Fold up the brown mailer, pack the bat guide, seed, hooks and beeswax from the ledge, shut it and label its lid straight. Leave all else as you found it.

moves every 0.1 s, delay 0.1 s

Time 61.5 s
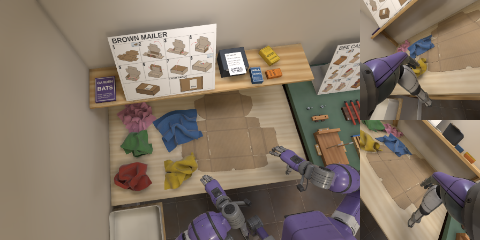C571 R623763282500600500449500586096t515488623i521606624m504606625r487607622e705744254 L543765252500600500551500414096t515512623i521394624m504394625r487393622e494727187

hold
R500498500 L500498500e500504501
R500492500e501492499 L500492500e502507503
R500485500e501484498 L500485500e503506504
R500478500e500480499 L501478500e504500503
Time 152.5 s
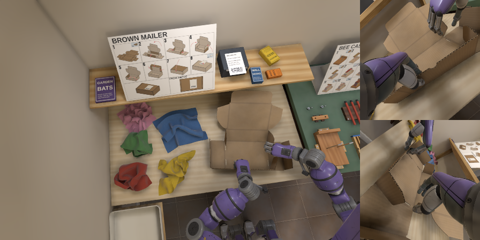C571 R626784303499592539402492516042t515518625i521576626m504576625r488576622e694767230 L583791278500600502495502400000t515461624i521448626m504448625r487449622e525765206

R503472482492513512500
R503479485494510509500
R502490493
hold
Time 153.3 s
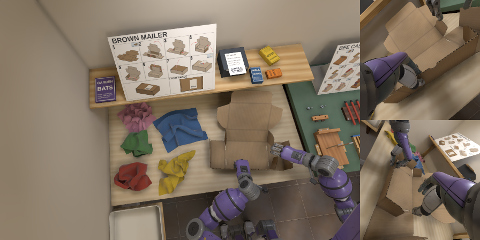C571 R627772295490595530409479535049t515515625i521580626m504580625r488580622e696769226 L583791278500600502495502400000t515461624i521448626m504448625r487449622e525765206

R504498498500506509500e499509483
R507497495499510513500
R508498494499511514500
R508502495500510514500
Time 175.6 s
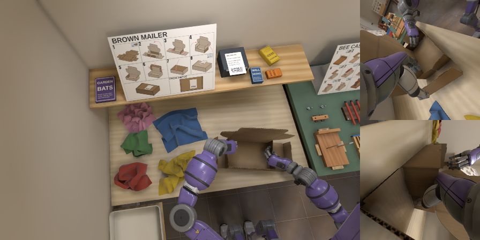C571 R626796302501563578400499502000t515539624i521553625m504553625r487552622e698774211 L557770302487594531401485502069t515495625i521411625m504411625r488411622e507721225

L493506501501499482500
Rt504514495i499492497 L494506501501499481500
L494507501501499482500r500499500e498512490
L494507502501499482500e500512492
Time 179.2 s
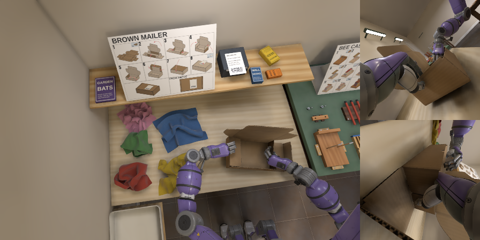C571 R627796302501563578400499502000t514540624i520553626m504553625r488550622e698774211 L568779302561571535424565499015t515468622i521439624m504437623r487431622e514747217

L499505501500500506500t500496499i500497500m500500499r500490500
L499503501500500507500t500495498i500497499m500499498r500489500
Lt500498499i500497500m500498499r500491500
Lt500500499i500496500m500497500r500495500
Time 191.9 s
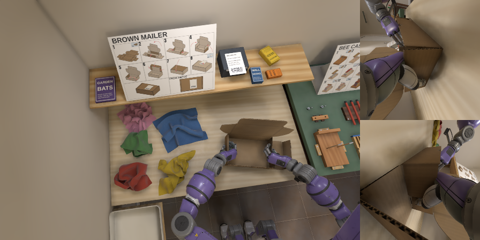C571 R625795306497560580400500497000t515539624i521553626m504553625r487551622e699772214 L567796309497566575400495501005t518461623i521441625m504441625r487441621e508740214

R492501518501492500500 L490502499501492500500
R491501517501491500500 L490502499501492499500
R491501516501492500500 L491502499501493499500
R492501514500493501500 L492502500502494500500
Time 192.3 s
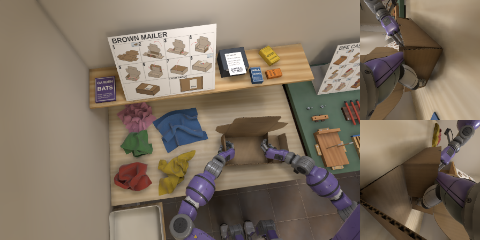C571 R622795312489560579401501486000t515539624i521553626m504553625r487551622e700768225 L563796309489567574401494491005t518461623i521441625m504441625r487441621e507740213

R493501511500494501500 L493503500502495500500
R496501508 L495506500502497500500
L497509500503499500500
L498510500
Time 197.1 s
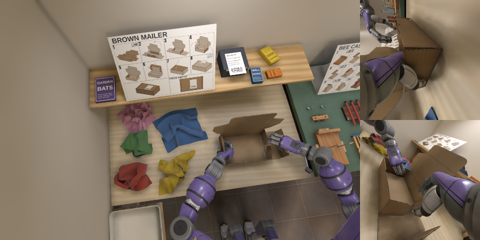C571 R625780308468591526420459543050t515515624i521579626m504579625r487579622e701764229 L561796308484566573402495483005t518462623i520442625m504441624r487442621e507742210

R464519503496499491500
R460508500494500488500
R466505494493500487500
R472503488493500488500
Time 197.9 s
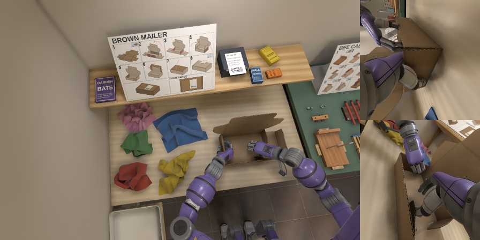C571 R603789299497599511412492546050t515514624i521579626m504579625r487579622e681766239 L561796308484566573402495483005t518462623i520442625m504441624r487442621e507742210

R499500498
R508495515
R516489529
R517481526
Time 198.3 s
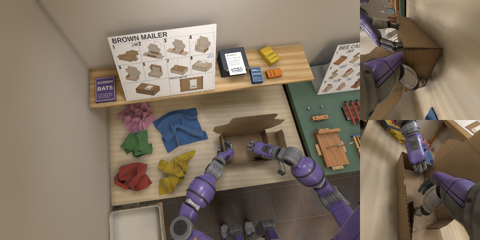C571 R603789299502600509412497547050t515515625i521579626m504579625r487579622e679765242 L561796308484566573402495483005t517462623i520442625m504441624r487441621e507742211

R515475515
R514472510t500500499
R515474508501499500500t500503499i500497500m500497500r500497500
R521481503503494500500t500509500i500491500m500492500r500491500
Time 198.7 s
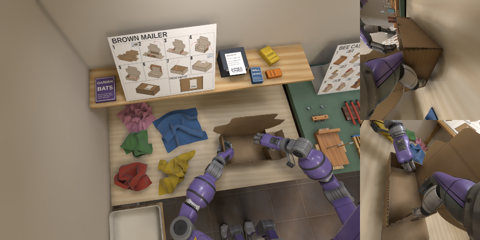C571 R611777307501600509411497546050t515515625i521579626m504579625r487579622e682759247 L561796308484566573402495483005t517462623i520442625m504441624r487441621e507742211

R528489498505488499500t500508500m500491500
R532494497505486499500t501510499i500495499m500498500r500495500
R532497499506485499500t500501500i500498500m500499500r500498500
R531502504506485500500t500503500i500496500m500496500r500497500
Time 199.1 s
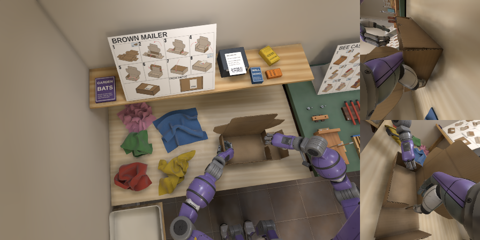C571 R623772307500599517405495531032t515525624i521571625m504572625r487571622e691756246 L561796308484566573402495483005t517462623i520442625m504441624r487441621e507742211

R530506509506484499500t500508498i500495499m500496499
R529508513505485499500t502524493i500486496m500492498
R530509515505485499500t500499500i501500500m500500501
R530509515506485499500t500505499i500496500m500497500
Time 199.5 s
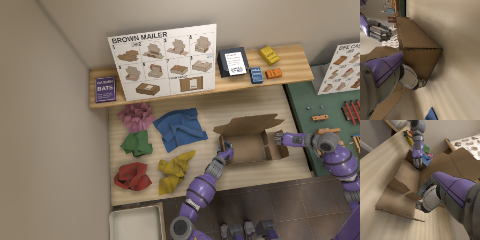C571 R636775311496597525400494508010t516538621i521561623m504566624r487568622e700753243 L561796308484566573402495483005t517462623i520442625m504441624r487441621e507742211

R528509513506486499500t499487504i500506502m500501501
R518506509504491500500
hold
hold
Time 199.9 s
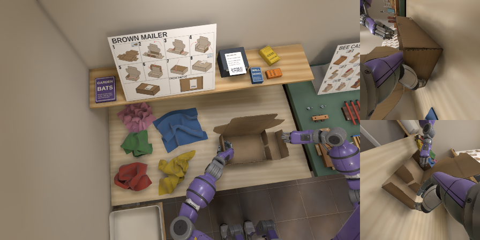C571 R645777316492595530401494491022t515529624i521565625m504567625r487568622e703751243 L561796308484566573402495483005t517462623i520442625m504441624r487441621e507742211

hold
R497515498
R496528496t500504500i500498500m500498500r500497500
R495532497t500506500i500496500m500495500r500495500
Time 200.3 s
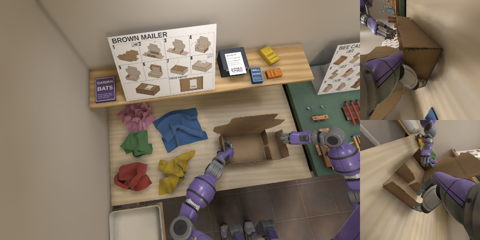C571 R644781315492595530401494491025t515526625i521567625m504567625r487568622e703752243 L561796308484566573402495483005t517462623i520442625m504441624r487441621e507742211

R495530499r500495500
R495530500t500501499i500501500m501500500r500496500
R495528500t500506498i500497499m500499499
R497518500t500501500i500499500m500499500
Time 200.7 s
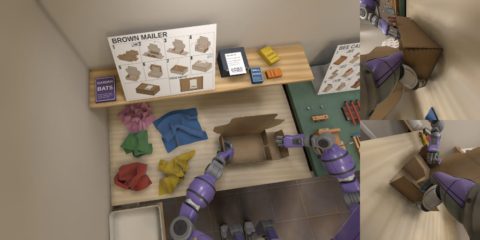C571 R642794314492595530401494491017t515531624i521564625m504563625r487562622e701756240 L561796308484566573402495483005t517462623i520442625m504441624r487441621e507742211

Rt500504499i500498500
R499500501t501509497i500496499m500497499
Rt500500501i500500501m500499500r500497500
Ri500497501m500496501r500495500
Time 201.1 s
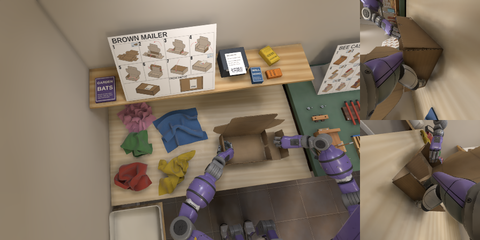C571 R642797314492595531401494491008t516538622i521560624m504561624r487562622e700758239 L561796308484566573402495483005t517462623i520442625m504441624r487441621e507742211

Rt499493502m500497501r500494500
Ri500494500m500495500r500494500
R500501501i500494500m500494500r500494500
Ri500494500m500495500
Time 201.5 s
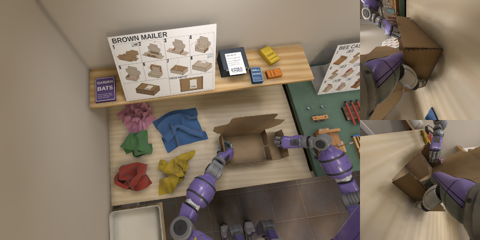C571 R642797314492595531401494491010t515532625i521557626m504557625r487555622e699758239 L561796308484566573402495483005t517462623i520442625m504441624r487441621e507742211

Ri500494500m500495500
Rt501509498i500495498m500499499
Rt500504500i500497500m500498500
Rt500506500
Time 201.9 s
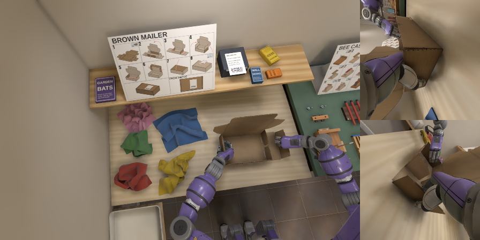C571 R642797314492595531401494491002t515534624i521551625m504552625r487551622e699758239 L561796308484566573402495483005t517462623i520442625m504441624r487441621e507742211

Rt500504499i499496499m500499500r500496500
Rt501512496i499491497m500497498
Rt502519492i499487494m500495496
Rt502519492r501496498
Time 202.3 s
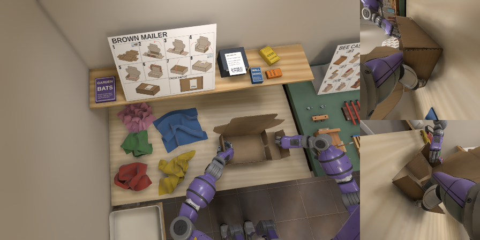C571 R642797314492595531401494491000t515536624i521550626m504551625r487549622e699758239 L561796308484566573402495483005t517462623i520442625m504441624r487441621e507742211

R499500501500500499500t502521492i498486494m501494498r501495498
R497495500500500495500
R495490500500501491500r501496498
R493488500501501489500
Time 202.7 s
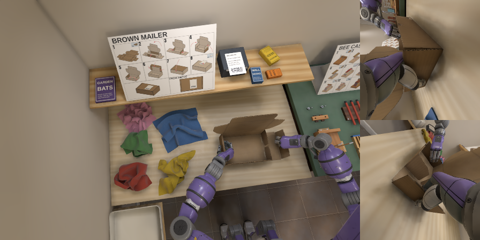C571 R641795314496595531400499491000t515536624i522549625m504549625r487548622e699757240 L561796308484566573402495483005t517462623i520442625m504441624r487441621e507742211

R492488500501501489500
R491488500501501489500
R491489500500500489500
R490489500500500488500i498489495m500497498
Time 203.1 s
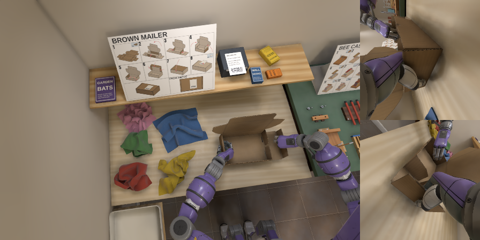C571 R639790314512594532401515493000t515535624i522548625m505549625r487548622e698754244 L561796308484566574402495483005t517462623i520442625m504441624r487441621e507742211

R489490500501500488500
R487491500501500489500 L498509500502500501500
R486492500500500489500
R486492499500500489500
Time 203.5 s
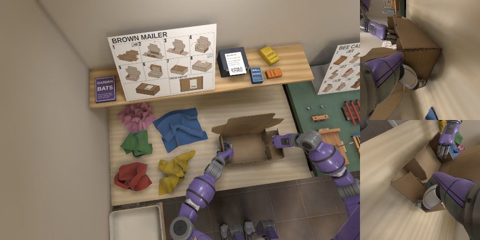C571 R636786314528590533406532493000t515535624i522547625m504549625r487549622e693751249 L561796308484566574401495483005t517462623i520442625m504442624r487442621e507742210

R485492499501500488500
R485493499501500488500
R485495499501500488500
R484496499500500489500
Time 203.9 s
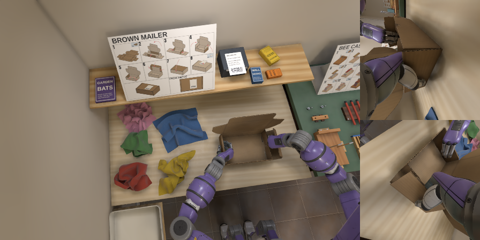C571 R631782313544583535413549493000t515535624i522547625m504549625r487550622e685748255 L561796308484566574402495483005t517462623i520442625m504442624r487442621e507742210

R485496499500500490500t502517494i499493497m500497499
R495500500500500498500t501506499i499498499m500499500r501498499
R505503501500500507500t500499500i500501500m500501500r500501500
R512505502499500512500t500499500i500501500r500502500
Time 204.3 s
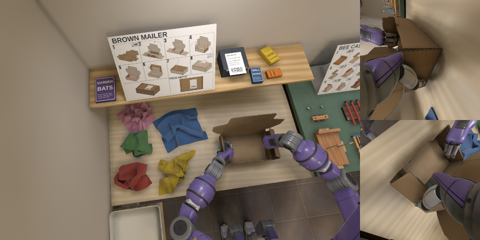C571 R628781313552578535418557493000t515535624i522548625m504549625r487550622e678746258 L561796308484566574402495483005t517462623i520442625m504442624r487442621e507742210

R512504502499500512500t500501500i500499500r499500500
R507499502499500508500t500501499i500501500m500501500r500501500
R502493501t500498499i500503500m500504500r500503500
R500490501t500492499i500513500m500513500r501513499
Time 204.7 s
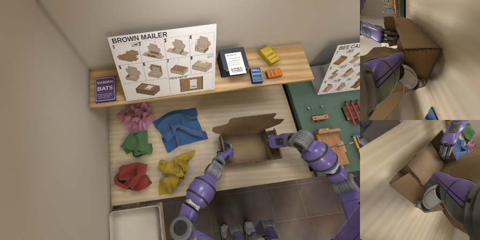C571 R632782313539586534410543493002t515533625i521548625m504551625r486551623e686748255 L561796308484566574402495483005t517462623i520442625m504442624r487442621e507742210

R500489501500500501500t500499500i500507500m500505501r501507499
R500486501499500507500t500496500i500512500m500507500r501508499
R500481501499500514500t500494500i500512500m500509500r500509500
R501480501498500518500t500488500i500516500m500514500r500510500
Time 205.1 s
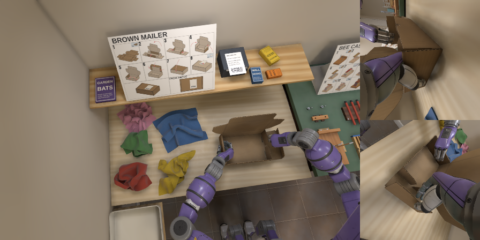C571 R632776313532588534407537492017t515528624i521559625m504560625r487561621e687747255 L561796308484566574402495483005t517462623i520442625m504442624r487442621e507742210

R501482501498500518500t501484500i500517500m500515500r500513500
R500489501499500511500t501483500i500518500m500517500r500516500
Rt500483500i500517500m500518500r500515501 L497508500
Rt500490500r500514500
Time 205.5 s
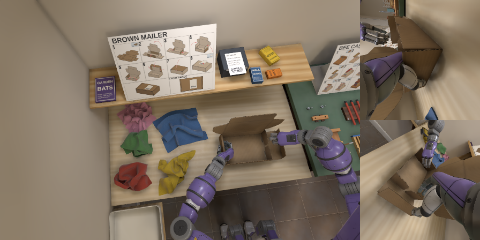C571 R631769313514594532402518492050t515512624i521578626m504577625r487576622e692748253 L561796308484566574402495483005t517462623i520442624m504442624r487442621e507742210

Rt500497500
R500501501500500501500
R502502501500501508500t500496500i500506500m500506500r500507500
R504503501500501514500t500492500i500509500m500509500r500510500
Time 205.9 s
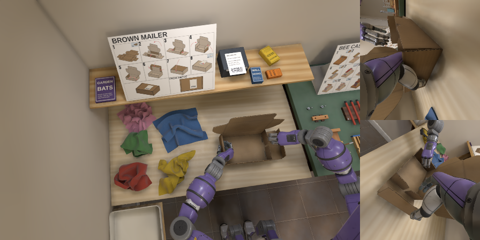C571 R631770313512594532402515492071t515503624i521589625m504590625r487590622e692748252 L561796308484566574402495483005t517462623i520442625m504442624r487442621e507742210

R505504501500501518500
R505504501500502518500
R506505501500502518500
R505505501501501518500
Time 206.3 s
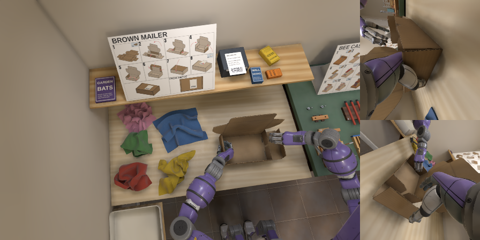C571 R632771313488594532401490494088t515495624i522598625m504598625r487599622e697753246 L561796308484566574402495483005t517462623i520442625m504442624r487442621e507742210

R505505501501501518500
R504507501500501517500
R501515501500501510500
R498525501
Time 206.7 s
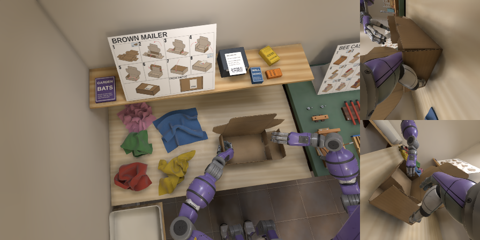C571 R634772313467589533406467496088t515495624i522598625m504598625r487599622e699759238 L561796308484566574402495483005t517462623i520442625m504442624r487442621e507742210

R496529500500500501500
R496531500
R494531500
R491529500
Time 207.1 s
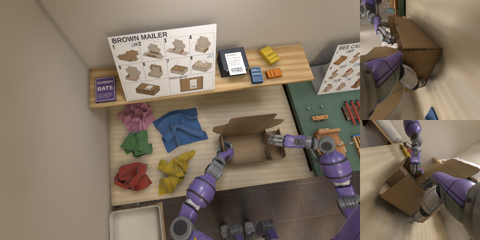C571 R632785313464587533407464496088t515495624i522598625m504598625r487599622e697763234 L561796308484566574402495483005t517462623i520442625m504442624r487442621e507742210

R488516500500500500500
R487501499500500502500
R488491499500500505500
R489485499499500508500
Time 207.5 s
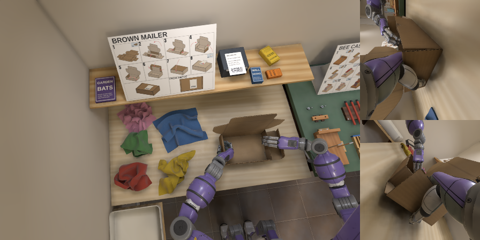C571 R628790312463587533408462496090t514493624i522598625m504598625r487599622e693766233 L561796308484566574402495483005t517462623i520442624m504442624r487442621e507742210

R487480499499500511500t501503501
R486478499500500513500t501504501
R487481499500500514500
R488485500499500514500t502505501
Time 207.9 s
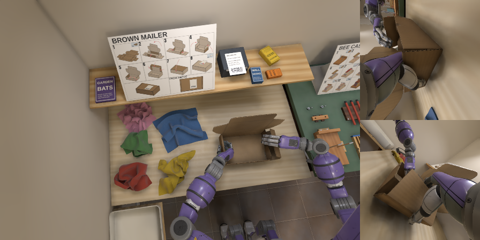C571 R623782312451581532414450496090t514493624i522598625m504598625r487599622e691767233 L561796308484566574402495483005t517462623i520442625m504442624r487442621e507742210

R489490500499500511500
R490493500500500507500t501503501i499498500m500497500r500497500
R494497500500500504500t500502501i499492500m500492500r500492500
R499501501t500501500i500488500m500488500r500488500
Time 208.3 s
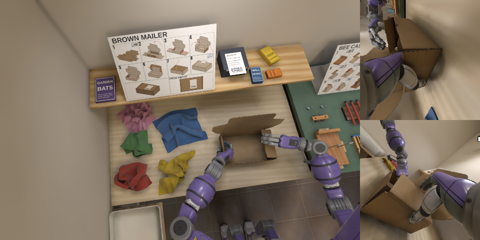C571 R618776311439572532423436496088t515494624i521597626m504597625r487598622e687769232 L561796308484566574402495483005t517462623i520442625m504442624r487442621e507742210

R501503501i500489500m500488500r500488500
R501503501t500501500i500489500m500488500r500488500
R502502501t501511502i500499500m500501500r500497500
R502502501t501525503i500494500m500500499
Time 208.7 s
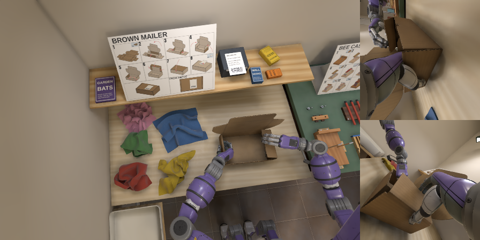C571 R618777311438572532424436497075t514492624i521582626m504582625r487582622e687770231 L561796308484566574402495483005t517462623i520442625m504442624r487442621e507742210

R502503501500500501500t502540501i500487499m500497499
R501503501t502540499i499479498m500492499
R501503501t503539497i499476497m500489499
R500503501i499475496r500498500
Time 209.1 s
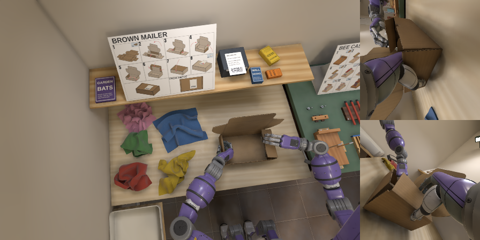C571 R620778312438572532424435497068t513501626i521585626m504583625r487584622e687770231 L561796308484566574402495483005t517462623i520442624m504442624r487442621e507742210

R500503501
R501502501t500493499i501509502m500499501r500492500
R502502501500500501500t499480500i501519503m500504501r500497500
R502502501t499477500
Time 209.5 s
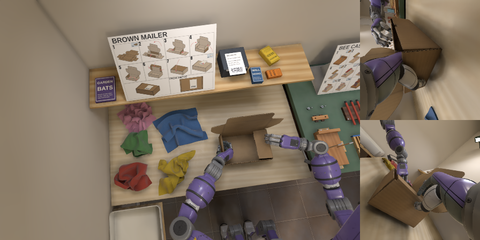C571 R620779312437571532424435497024t516531624i520565623m504575624r487581622e687770231 L560796308484565574402495483005t517462623i520442624m504442624r487442621e507742210

Rt500484499i500506500
hold
Ri500498500 L500501501500500500500
Rt500504501 Lt501486495i500507498m500502500
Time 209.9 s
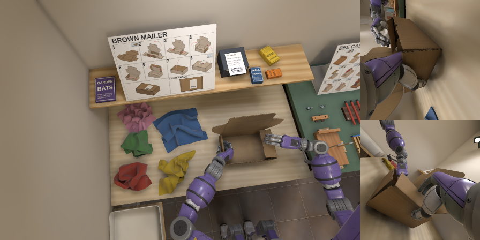C571 R621779312437571532425434497058t515506623i521580625m504579625r487580622e687770231 L561796308483566574402495483005t517462623i520442624m504442624r487442621e507742210

Rt500507501
Rt500509501 L499501500
Rt501509500
Rt501508500
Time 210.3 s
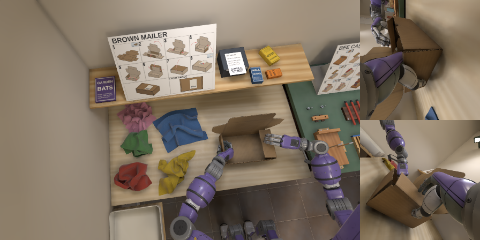C571 R621779312437571532425434497054t515510624i521579626m504579625r487580622e687770231 L561796309483566573402495483005t517462623i521442625m504442625r487442621e507742210

hold
Rt500505500
hold
hold
